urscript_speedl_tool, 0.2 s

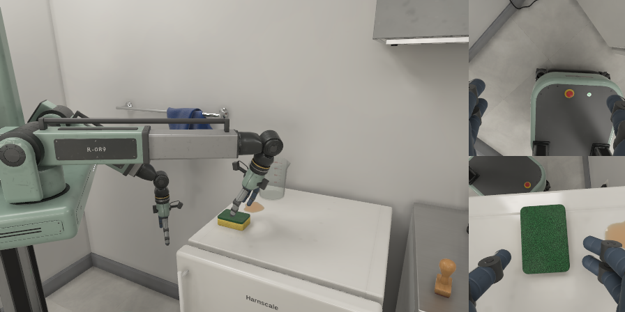R 14 460 940, -36 91 20, 47 0 88, 78, tips 0 -48 146, 12 47 147, -12 47 147. L -306 714 1210, 0 100 0, 30 0 -95, 126, tips 0 75 145, 12 -74 147, -12 -74 147. Camera 1379, 0 29 96, 100 1 0

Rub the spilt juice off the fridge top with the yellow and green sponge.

speedl(in_tool([-0.017, -0.004, 0.046, 0.02, 0.00, -0.04]), a=5) # right
rq_move(116) # right
set_thumb([0.000, 0.041, 0.000]) # right
set_index([0.000, -0.027, 0.000]) # right
set_middle([0.000, -0.027, 0.001]) # right
speedl(in_tool([0.000, 0.000, 0.000, 0.00, 0.00, 0.00]), a=5) # left
rq_move(0) # left
set_thumb([0.000, 0.000, 0.000]) # left
set_index([0.000, 0.000, 0.000]) # left
set_middle([0.000, 0.000, 0.000]) # left
